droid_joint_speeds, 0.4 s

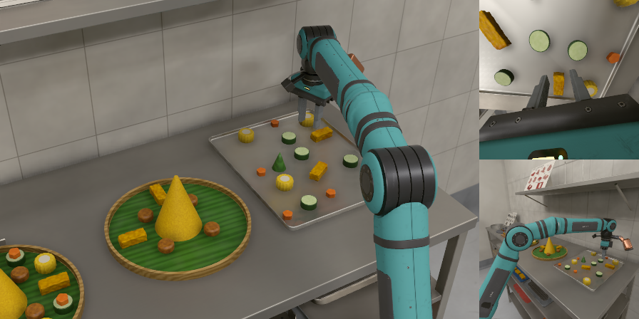R joints 12 25 69 0 86 51, 892 -170 78, 0 0 -100, 89 45 0, 38. Base. Camera -423 566 1023, 75 -31 -58, -37 -93 2

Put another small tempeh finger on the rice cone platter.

[0.09, 0.06, -0.02, 0.01, -0.04, 0.42, 0.66, 0.000, 0.000, 0.000]
